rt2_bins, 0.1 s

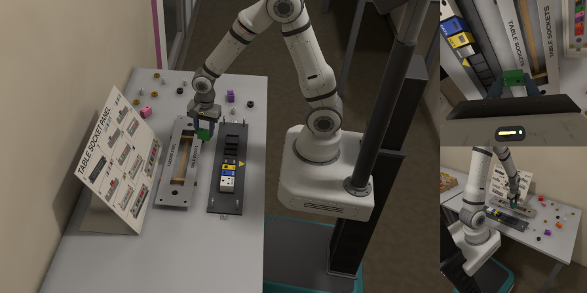R 459 5 101, 1 0 -100, 99 -12 1, 44. Base. Camera 179 1176 1145, 14 -72 -68, -98 -20 1

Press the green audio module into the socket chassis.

0 110 136 126 127 128 137 177 128 128 128
